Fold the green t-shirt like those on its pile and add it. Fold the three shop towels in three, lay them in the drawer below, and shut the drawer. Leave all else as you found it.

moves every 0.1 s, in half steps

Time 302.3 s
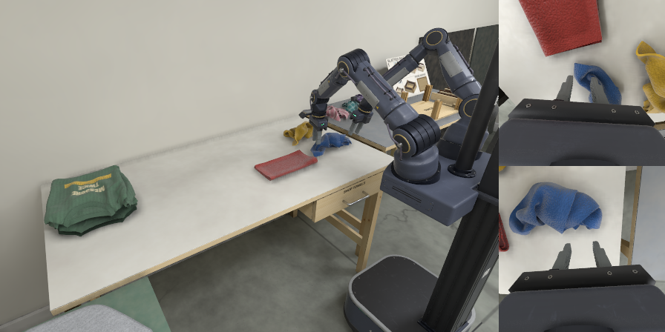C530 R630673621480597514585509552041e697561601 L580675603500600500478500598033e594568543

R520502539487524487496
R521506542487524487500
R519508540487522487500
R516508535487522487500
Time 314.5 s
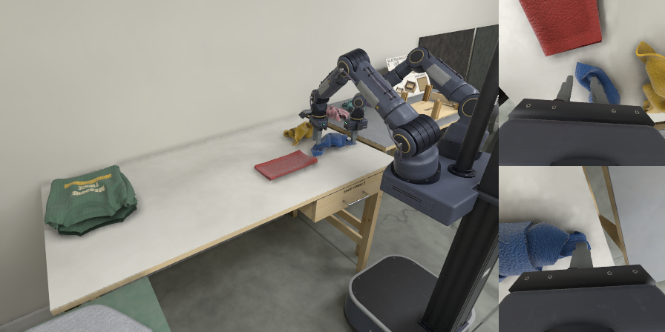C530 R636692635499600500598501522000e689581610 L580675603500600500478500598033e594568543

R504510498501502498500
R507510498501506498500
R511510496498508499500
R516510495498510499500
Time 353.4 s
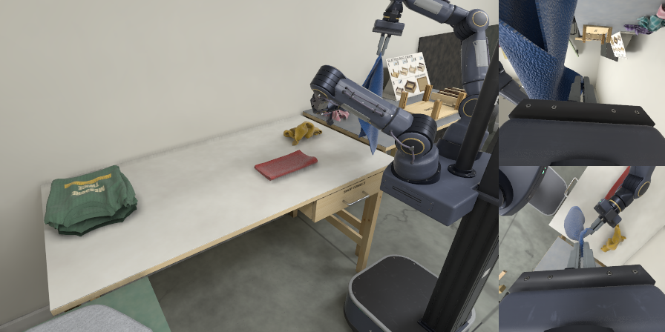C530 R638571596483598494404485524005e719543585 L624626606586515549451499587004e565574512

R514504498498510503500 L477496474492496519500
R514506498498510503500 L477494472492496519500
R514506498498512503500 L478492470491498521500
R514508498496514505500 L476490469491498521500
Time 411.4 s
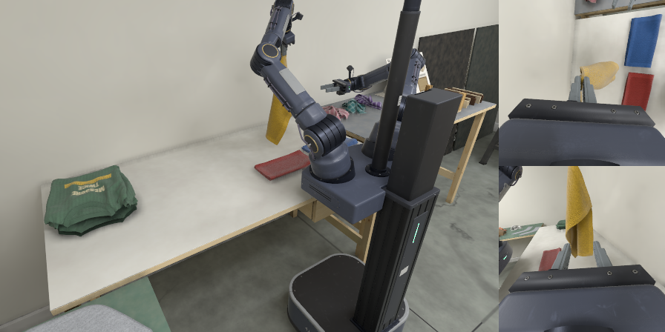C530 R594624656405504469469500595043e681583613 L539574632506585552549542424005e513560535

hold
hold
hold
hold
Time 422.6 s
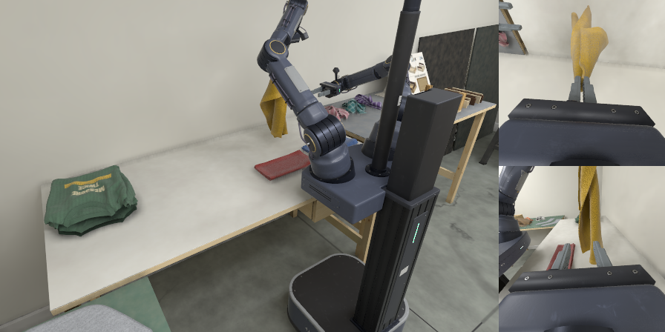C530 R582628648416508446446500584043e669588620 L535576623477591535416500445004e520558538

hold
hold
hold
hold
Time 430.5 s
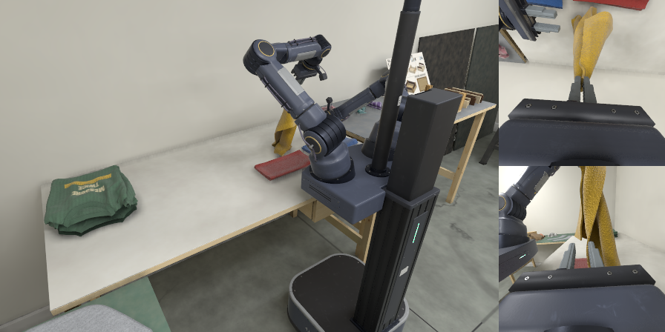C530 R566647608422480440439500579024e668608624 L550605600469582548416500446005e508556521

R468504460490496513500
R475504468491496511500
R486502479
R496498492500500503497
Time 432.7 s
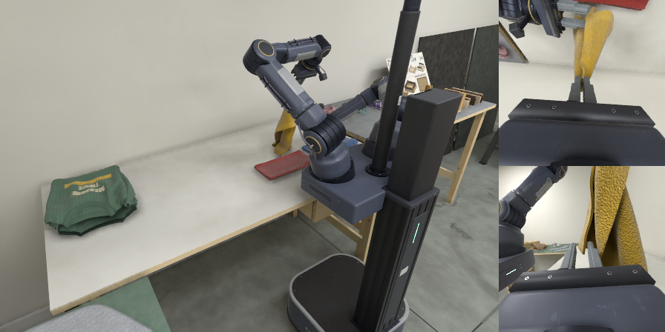C530 R552644593426471440437500578021e660616626 L550605600469582548416500446005e508556521

R491496488
R495496491
hold
hold
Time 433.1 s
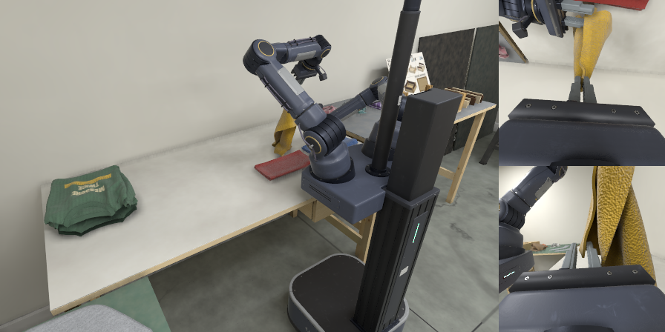C530 R551643591426471440437500578018e659616626 L550605600469582548416500446005e508556521

R500498500500500500495
hold
R498498499500500500496
hold
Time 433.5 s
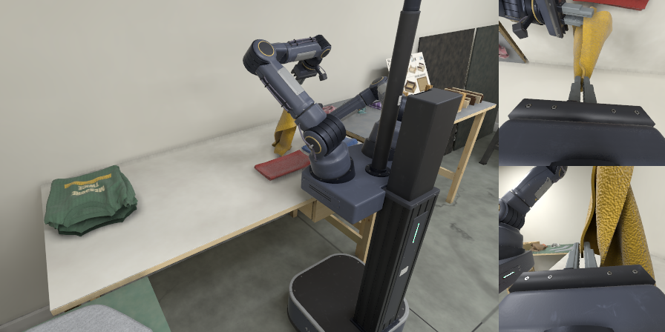C530 R551643591426470440437500578009e659616626 L550605600469582548416500446005e508556521

R498500499500500500497
hold
R500498500
R500498500
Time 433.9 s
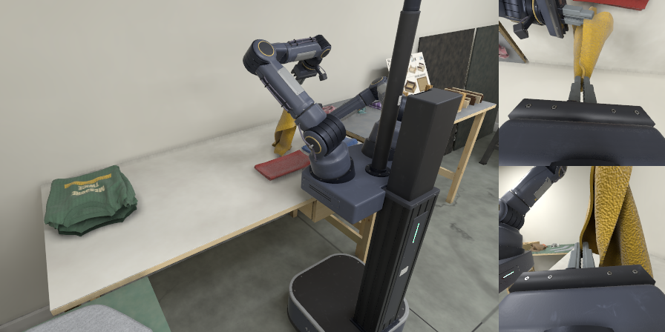C530 R551643591426470440437500578003e658616626 L550605600469582548416500446005e508556521

hold
hold
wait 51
R500490503504502495500 L494490498501494498500
R501482506509502492500 L487482497501490496500
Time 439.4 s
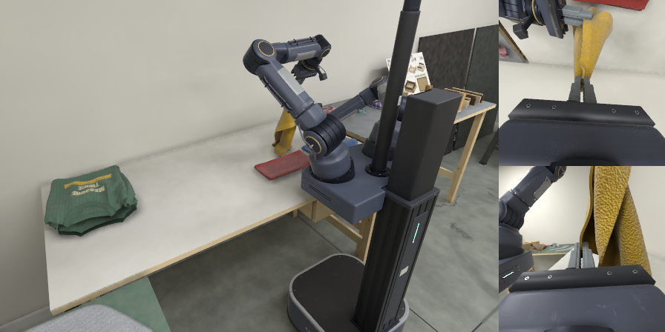C530 R550643592425472440437500578003e659615626 L550605600469582548417501444005e508555521

R501478508511502489500 L484478498502488494500
R500476510511504489500 L482478496502486491500
R500474513513504487500 L480476497502484491500
R502472514514504485500 L477476497503482490500
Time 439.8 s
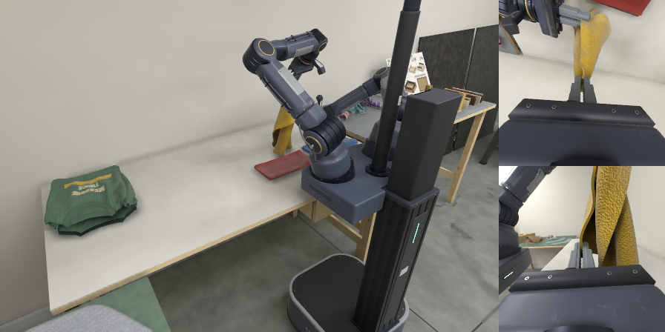C530 R551638595422484440439498579003e661603625 L546600600469584545423506436005e508554518

R502470514514504485500 L478476498503482490500
R501468516515504484500 L476474499501480488500e495502494
R501466516517504485500 L476474499503478487500e495504494
R501464516518506484500 L474474498503478487500
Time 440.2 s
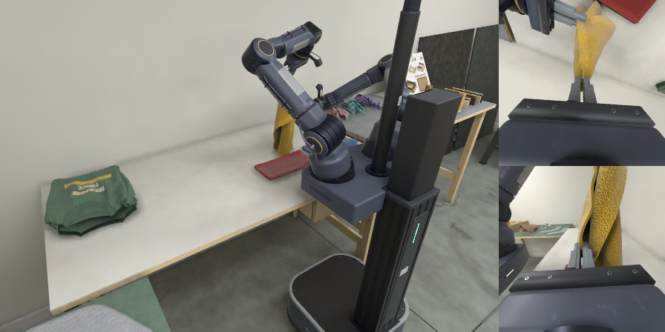C530 R551631599419500441441496581003e662587621 L540595600470586542435514426005e507554516

R502464517516506482500 L477474497503478487500
R501462518518506481500 L477474497503476487500
R500464520519506482500 L476476499503476487500
R501462521519506482500 L476478499503476487500
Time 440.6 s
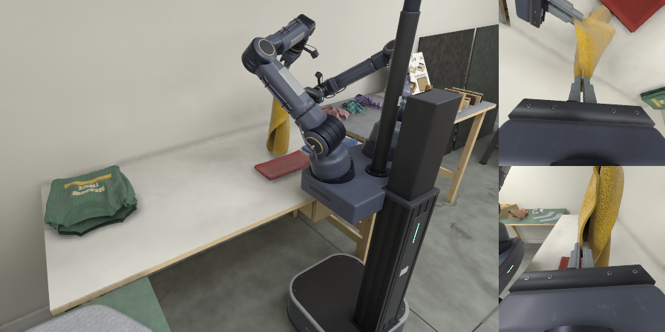C530 R551623603418519446444492583003e662570614 L535589600472588539450521416005e507553514

R502460520520506480500 L476478499504476485500
R501460518519506479500 L476478499504474485500
R501460518519506479500 L476480499504474485500
R501460521520504480500 L479482501504476485500
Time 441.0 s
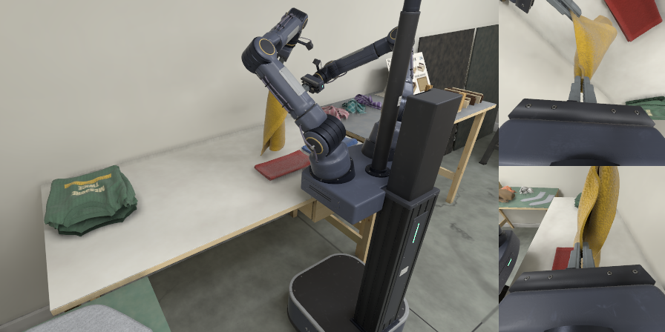C530 R551615608420539454447488584003e660556603 L530585601475590536470528409005e508552513

R501460521520504480500 L479482501503476487500e497506508
R501460521520506480500 L482482501503474487500
R502460520520506480500 L483484502504474485500
R502460520520506480500 L483486502502476484500
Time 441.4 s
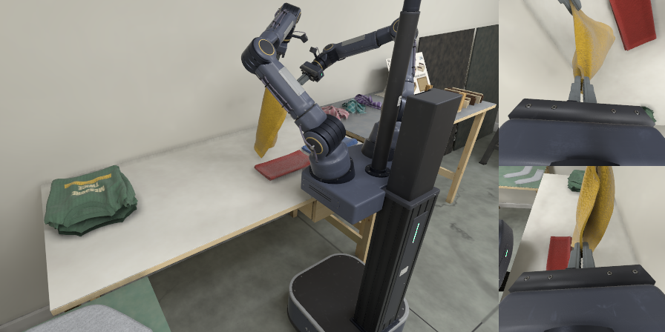C530 R551606613426557465447483583003e657547594 L525582601478591534490533406005e507553514

R501460521520506480500 L483488502502476484500
R501462518518506481500 L486490502503476487500
R502460520518506481500 L486490502503476487500
R504462518519506482500 L488490503503476487500
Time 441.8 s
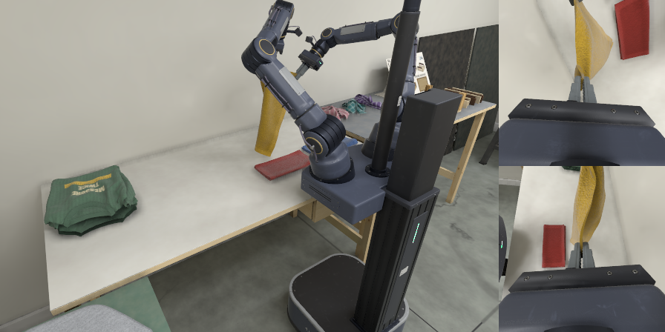C530 R551598618434571477448479583003e654542588 L522579602482593532511534407005e508553514

R501464518519506482500 L489492504503478487500
R501464518518506484500 L492494504503478487500
R502466517515506484500 L492494504503478487500
R503468515515504484500 L495494503503480490500
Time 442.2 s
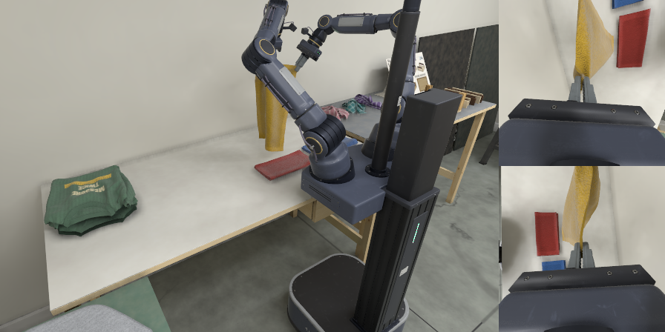C530 R551590622443582490449474582003e650540585 L519578604487594531530534411005e508553515

R502470514515504484500 L498496503503482490500
R502472514515504487500 L498496503501482488500
R500474513514504488500 L495498503500484490500e496508512
R501476511513504487500 L496498505502484491500
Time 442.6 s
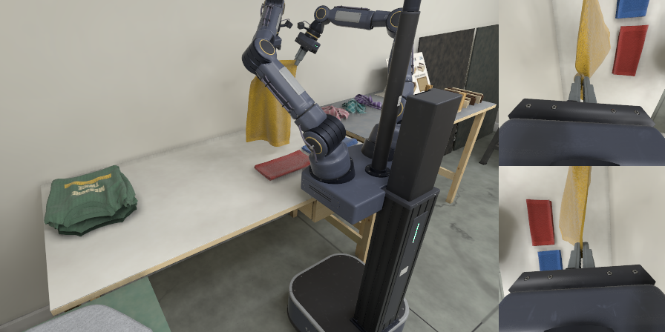C530 R551584626452588501449471581003e646539583 L518578605490595531543532416004e508554517

R503478510511504489500 L499498504503486492500
R503480510509502492500 L500498503502488494500
R502486504506502495500
hold
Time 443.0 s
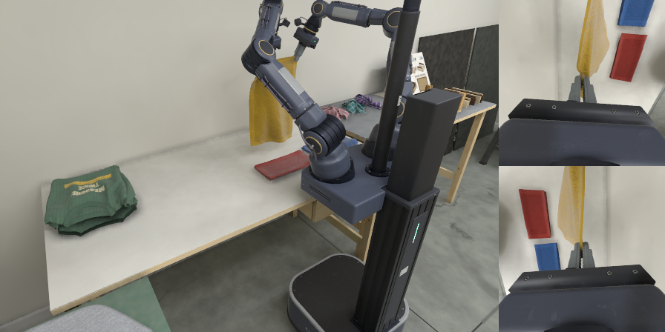C530 R551580628458590508448469580003e643539583 L518578606492595532552531420004e507554518

R502498497500500500500
hold
hold
hold
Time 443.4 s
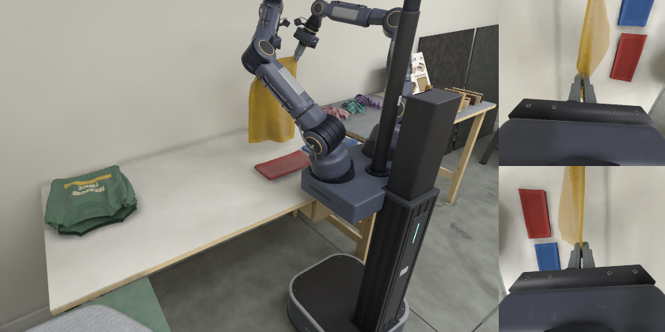C530 R551580628458590508448469580003e643539583 L518578606492595532551531420004e507554518

R503500500
L502498497
hold
L501498498
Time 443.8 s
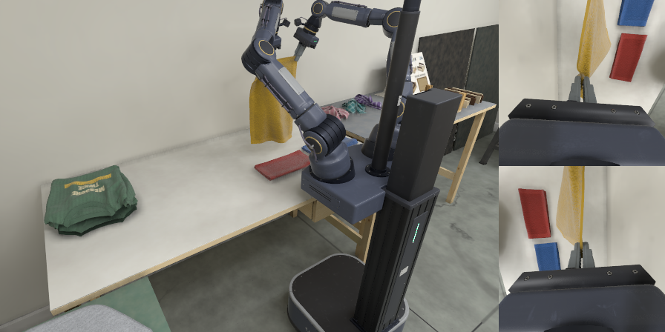C530 R552580628458590508448469580003e643539583 L518578606492595532551531420004e507554517

hold
hold
hold
hold
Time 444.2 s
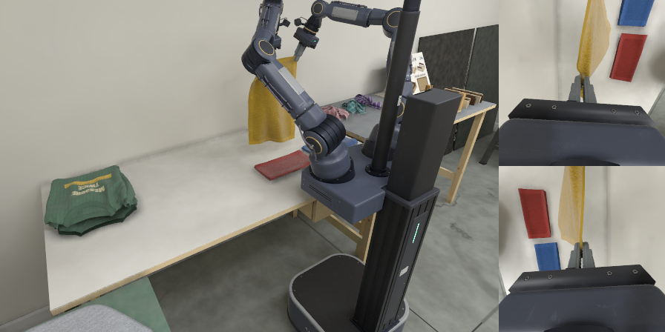C530 R552580628458590508448469580003e643539583 L518578606492595532551531420004e508554518

hold
hold
hold
hold
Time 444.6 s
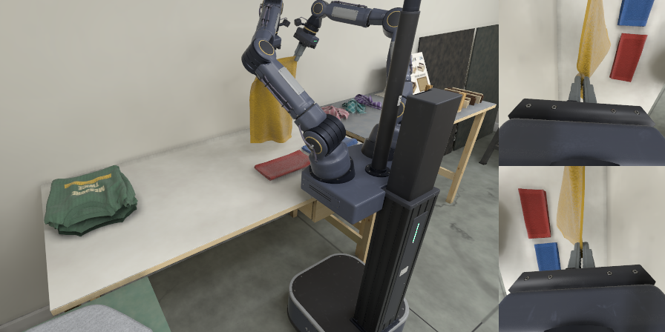C530 R552580628458590508448469580003e643539583 L518578606492595532551531420004e507554518

hold
hold
hold
hold
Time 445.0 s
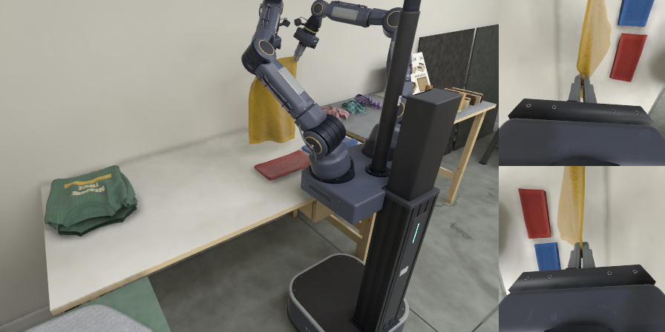C530 R552580628458590508448469580003e643539583 L518578606492595532551531420004e507554518

hold
hold
hold
hold
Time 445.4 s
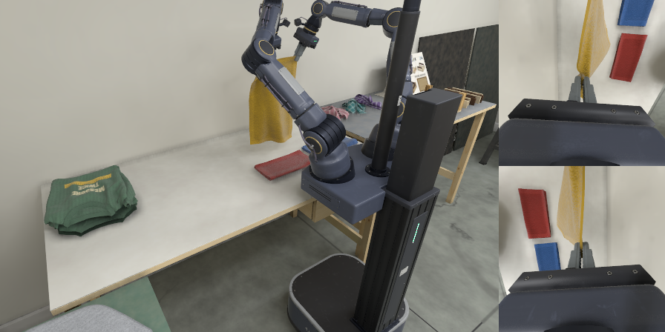C530 R552580628458590508448469580003e643539583 L518578606492595532551531420004e507554518

hold
hold
hold
hold
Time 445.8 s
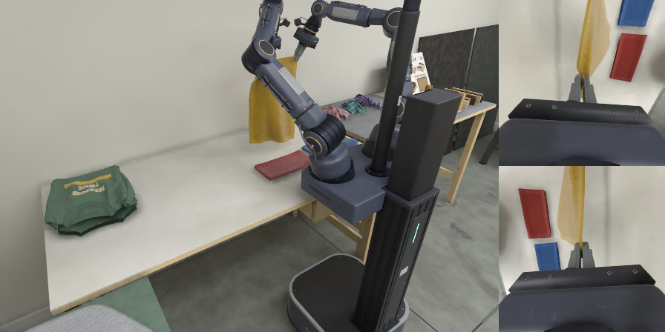C530 R552580628458590508448469580003e643539583 L518578606492595532551531420004e507554518

hold
hold
hold
hold
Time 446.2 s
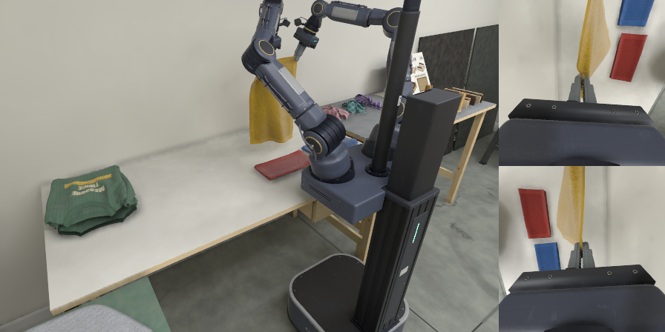C530 R552580628458590508448469580003e643539583 L518578606492595532551531420004e507554518

hold
hold
hold
hold
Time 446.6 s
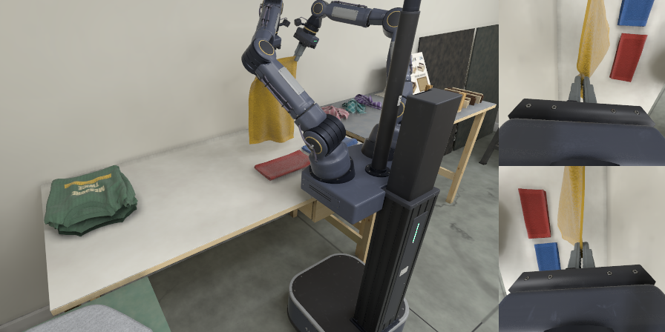C530 R552580628458590508448469580003e643539583 L518578606492595532551531420004e507554518

hold
hold
hold
hold
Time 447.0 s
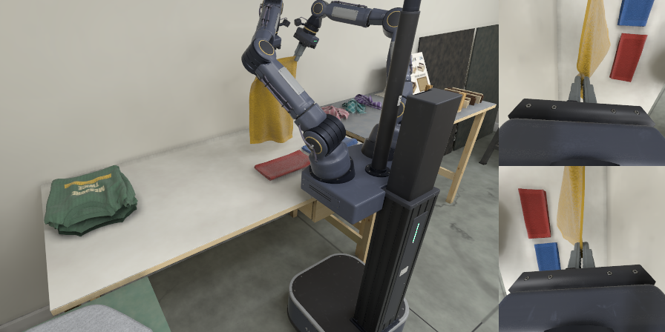C530 R552580628458590508448469580003e643539583 L518578606492595532551531420004e507554518

hold
hold
hold
hold
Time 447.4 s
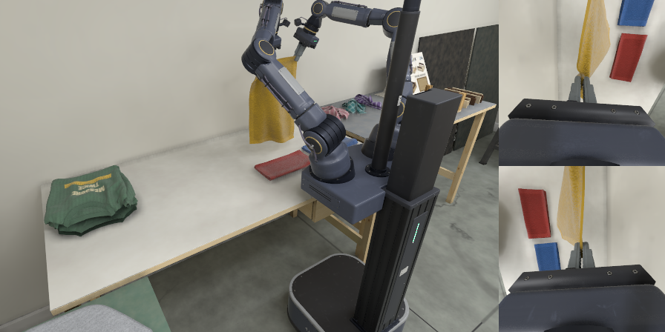C530 R552580628458590508448469580003e643539583 L518578606492595532551531420004e507554518

hold
hold
hold
hold
hold
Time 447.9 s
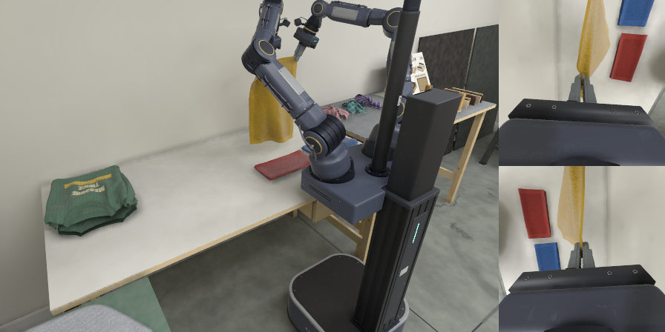C530 R552580628458590508448469580003e643539583 L518578606492595532551531420004e507554518

hold
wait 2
B498505500
B494513500
B490521500
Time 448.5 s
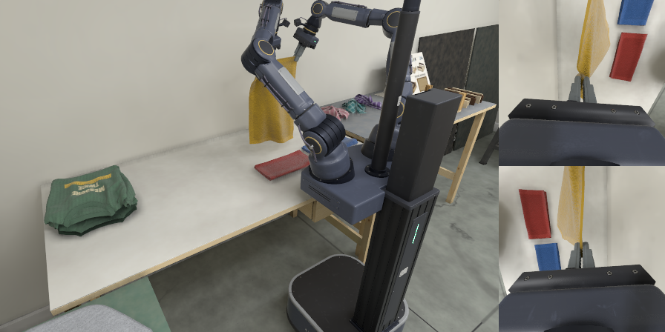C530 R551580627458590508448469580003e641539581 L517578605491595531551531420004e506554515

L497498490501498498500 B486529500
B483537501
B480543501
B477550500
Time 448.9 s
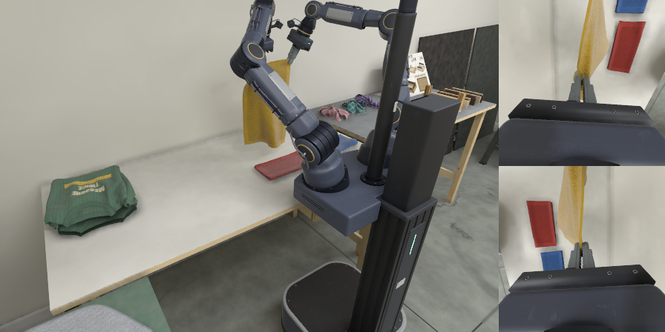C530 R541580612458590508448469580003e632539566 L508578590492595532552531421004e497554500

B475553500
B473558501
B472559501
B471561501
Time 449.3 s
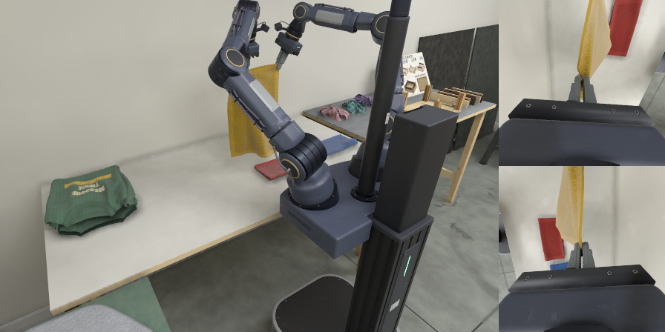C530 R526580588458590508448469580003e617539543 L492578566492595532552531421004e482554477

B471562500
B471563500
B472559501
B474555501
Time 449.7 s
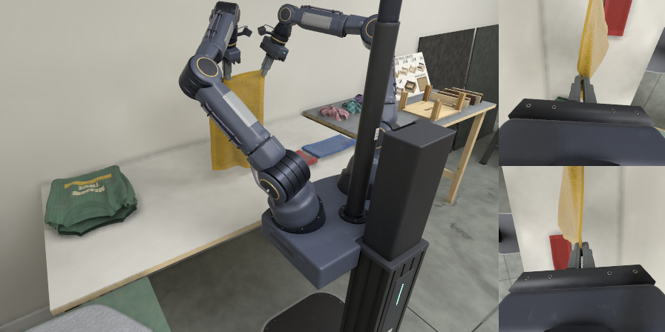C530 R509580562458590508448469579003e601539519 L476578540492594532553531421004e466554452

B476553501
B479547500
B481540500
L504498501 B484534500
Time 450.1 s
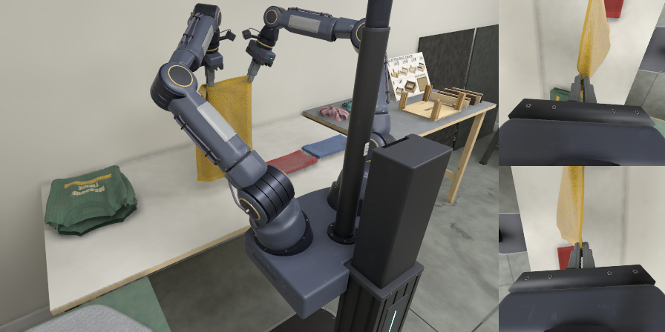C530 R497580543458590508448469579003e589539499 L463578521492595532553531421004e454554433

B488526501
B492517501
B495509500
hold
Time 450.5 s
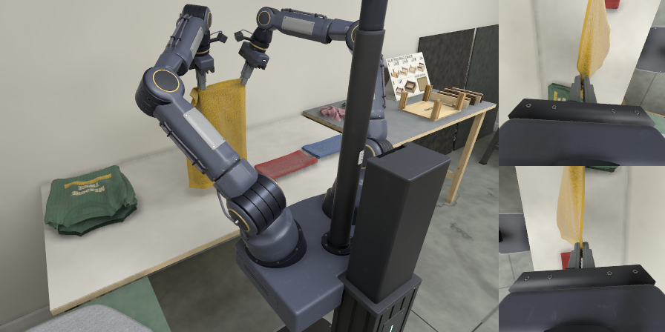C530 R492580535458590508448469579003e584539491 L458578513492594532553531421004e449554425

hold
hold
hold
hold
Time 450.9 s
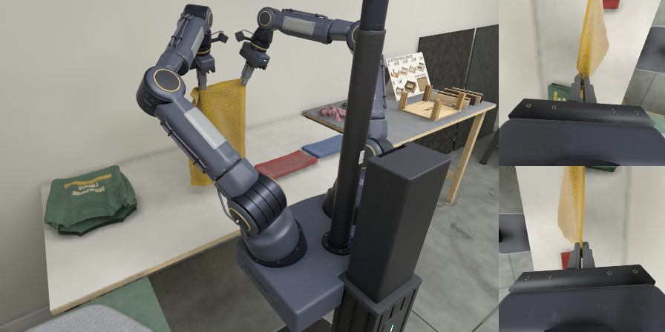C530 R492580536458590508448469579003e584539491 L459578514492595532553531421004e449554425

hold
hold
hold
hold
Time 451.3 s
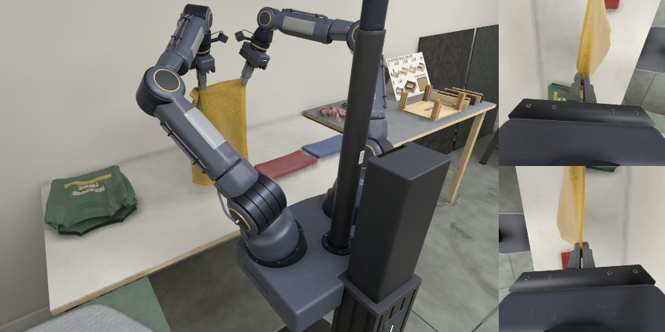C530 R492580536458590508448469579003e584539491 L459578513492595532553531421004e449554425

hold
hold
hold
hold
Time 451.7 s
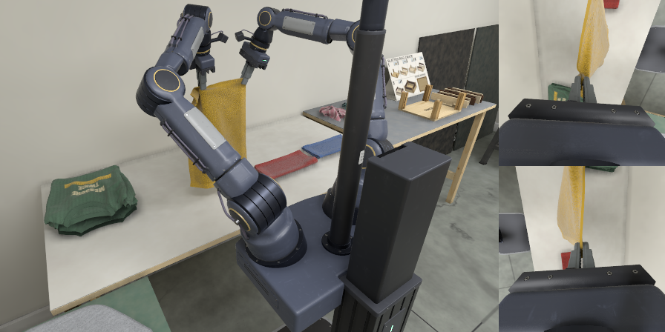C530 R492580536458590508448469579003e584539491 L459578513492595532553531421004e449554425

hold
hold
hold
hold
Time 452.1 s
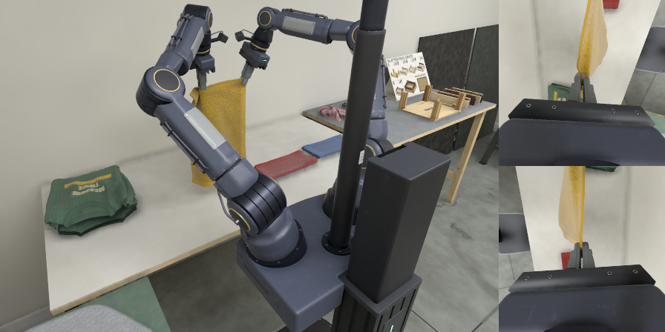C530 R492580536458590508448469579003e584539491 L459578513492595532553531421004e449554425

hold
hold
hold
hold
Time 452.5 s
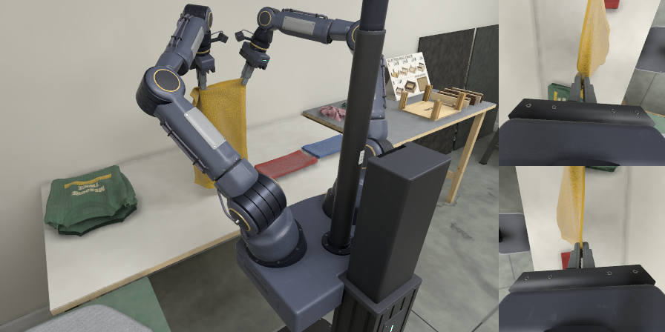C530 R492580536458590508448469579003e584539491 L459578513492595532553531421004e449554425

hold
hold
hold
hold
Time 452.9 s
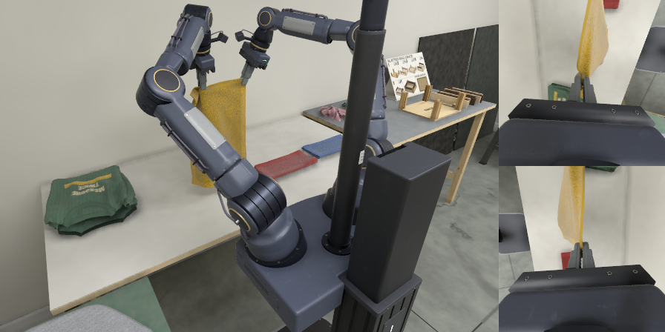C530 R492580536458590508448469579003e584539491 L459578513492595532553531421004e449554425

hold
hold
hold
hold
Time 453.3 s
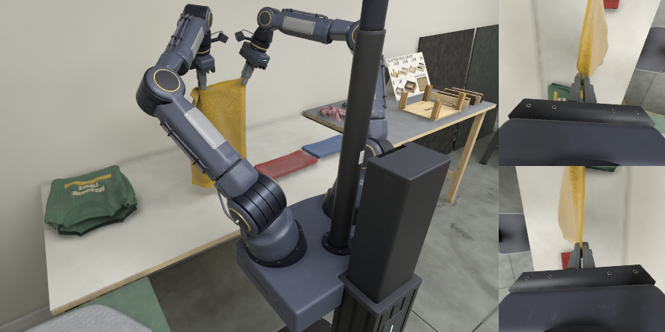C530 R492580536458590508448469579003e584539491 L459578513492595532553531421004e449554425

hold
hold
hold
hold
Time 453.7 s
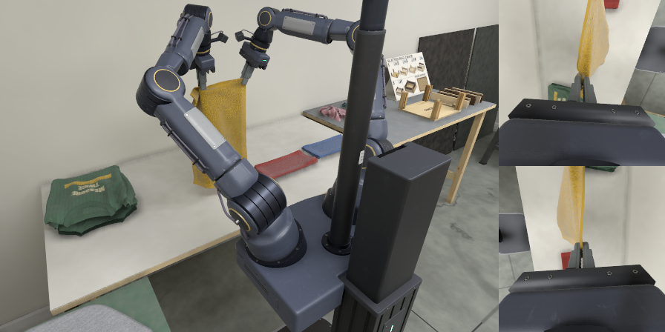C530 R492580536458590508448469579003e584539491 L459578513492595532553531421004e449554425

hold
hold
hold
hold
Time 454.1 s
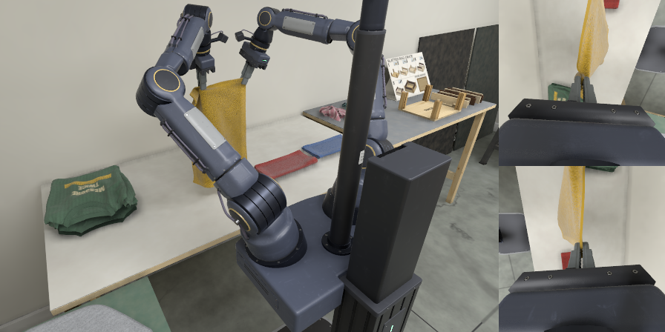C530 R492580536458590508448469579003e584539491 L459578513492595532553531421004e449554425

hold
hold
hold
hold
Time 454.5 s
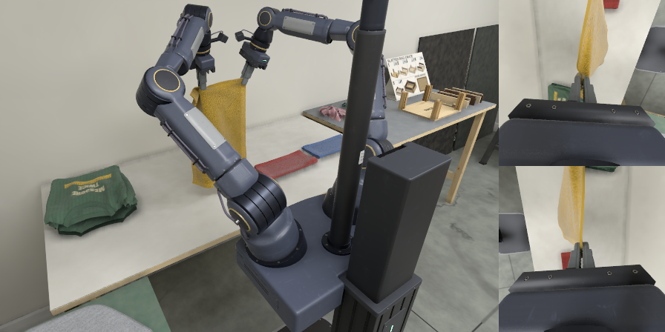C530 R492580536458590508448469579003e584539491 L459578513492595532553531421004e449554425

hold
hold
hold
hold
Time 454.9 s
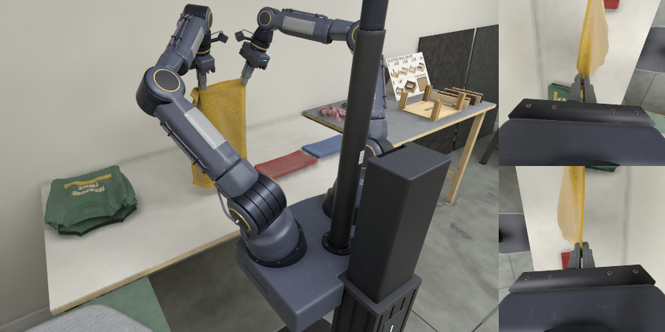C530 R492580536458590508448469579003e584539491 L459578513492595532553531421004e449554425

hold
hold
hold
hold
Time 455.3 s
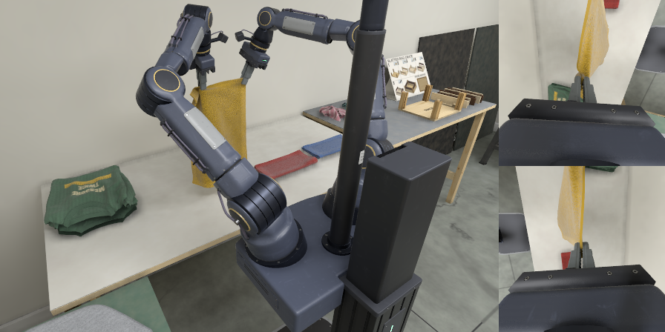C530 R492580536458590508448469579003e584539491 L459578513492595532553531421004e449554425

hold
hold
hold
hold
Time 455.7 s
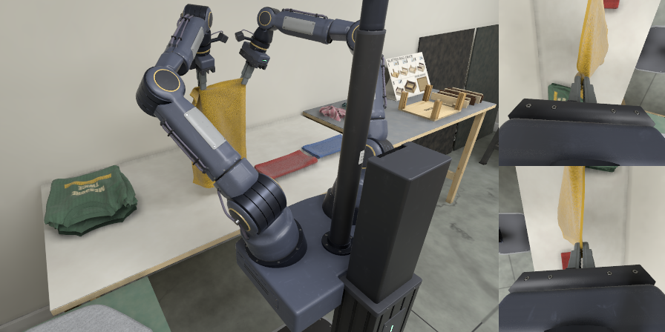C530 R492580536458590508448469579003e584539491 L459578513492595532553531421004e449554425

hold
hold
R509502492 L507502491499498502500
R516504482498500499500 L515504481495498503500
R522504474 L518504474494498505500
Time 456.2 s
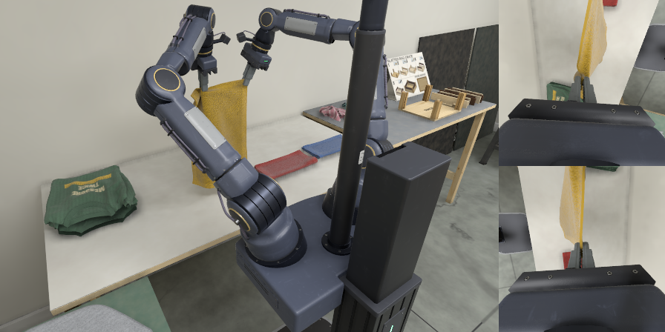C530 R494581533458591507448470580003e585538490 L461578511490595529553530420004e449554424

R525506474498500499500 L521506470494498505500
R528508471498500499500 L523508467494498505500
R530508468497500498500 L525508464492498507500
R534508466497500498500 L525508461491496508500
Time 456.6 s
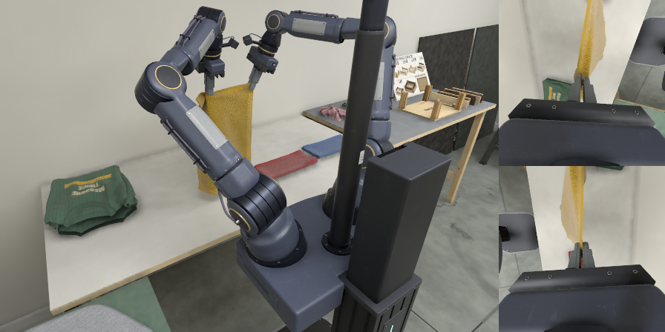C530 R500583527459591505447472580003e591536486 L466580505485596525552529420004e451551420

R535508464497500498500 L526510460489496507500
R537510466498500496500 L528510458489496507500e506492492
R538510464498500496500 L527510455488496509500e505494494
R537510466497502498500 L526510457488496509500e511490493
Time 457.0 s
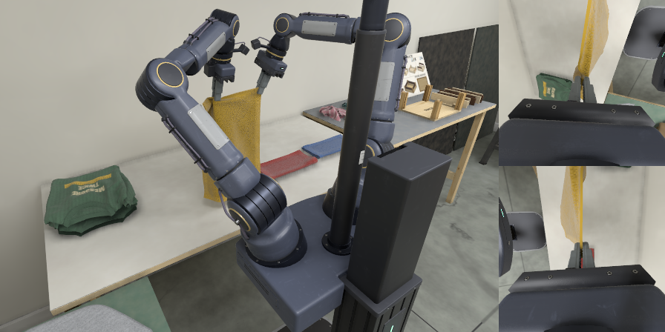C530 R507585519460592503447474581003e598535480 L472583496480596518553525419004e452549418

R537510466497502498500 L526510457488496509500e518482486
R537510468498500496500 L524508460490496510500e524478483
R536508470498500496500 L521508460490496510500
R535508471498500496500 L518508464489496507500
